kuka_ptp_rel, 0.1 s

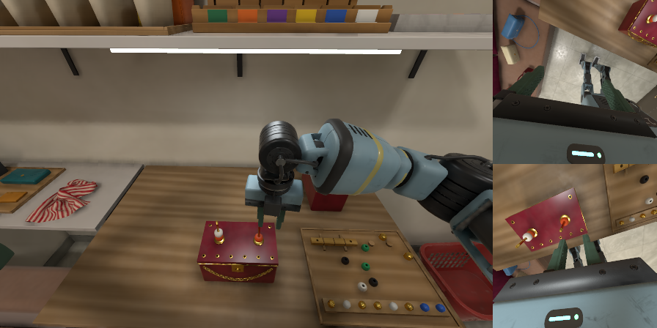R joints 100 30 -78 109 -93 99 -85, 428 -99 1022, 0 0 -100, -28 -96 0, 30. L joints 133 69 -75 130 -56 112 -111, 289 301 1205, 0 0 -100, 0 -100 0, 110. Torso joints 474. Base. Head -7 37. Camera 153 -10 1409, 79 -10 -60, -12 -99 0

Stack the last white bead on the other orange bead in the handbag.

R: PTP_REL {A1 -1.34, A2 3.92, A3 -0.10, A4 2.98, A5 -0.88, A6 -0.85, A7 0.29}
L: PTP_REL {A1 -0.02, A2 0.04, A3 0.00, A4 -0.01, A5 -0.03, A6 0.01, A7 -0.06}
